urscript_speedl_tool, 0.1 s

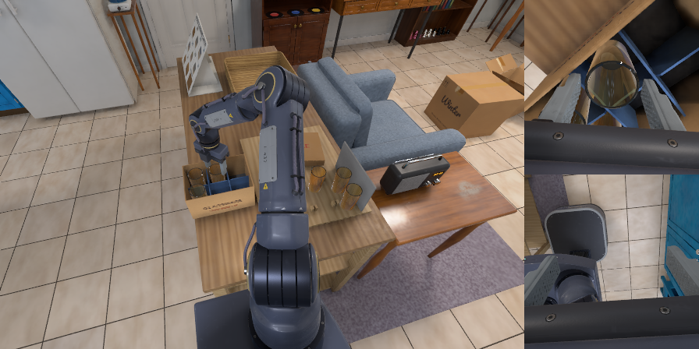R 465 234 -286, 0 100 0, 25 0 -97, 110. L -170 704 588, 0 100 1, 87 0 -50, 62. Base. Head 76 52. Camera 828, 0 79 62, 100 0 0

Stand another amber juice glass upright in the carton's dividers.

speedl(in_tool([0.000, 0.000, 0.000, 0.00, 0.00, 0.00]), a=5) # right
rq_move(0) # right
speedl(in_tool([0.034, 0.066, -0.175, 0.00, 0.00, 0.00]), a=5) # left
rq_move(112) # left
set_base([0.000, 0.000, 0.00])
set_head([0.00, 0.00])
